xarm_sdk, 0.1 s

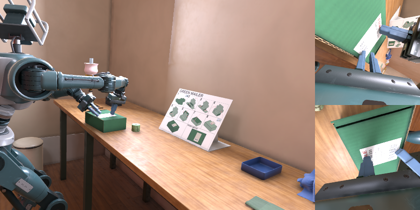R 543 -17 870, -15 24 -96, -99 -4 14, 0. L 447 -14 873, 52 -62 -60, 38 -46 80, 13. Base. Camera -195 -1307 1226, 64 74 -19, 77 -64 8
right.set_servo_cartesian([543.1, -17.2, 869.6, 171.8, 13.9, -89.4])
right.set_gripper_position(0)
left.set_servo_cartesian([446.6, -13.8, 872.5, 126.5, -0.4, 39.8])
left.set_gripper_position(100)
base.move(0.0, 0.0, 0.0)

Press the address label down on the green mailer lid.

right.set_servo_cartesian([546.2, -18.9, 875.7, 172.0, 14.0, -89.3])
right.set_gripper_position(309)
left.set_servo_cartesian([445.4, -14.1, 878.6, 127.2, 0.3, 39.7])
left.set_gripper_position(401)
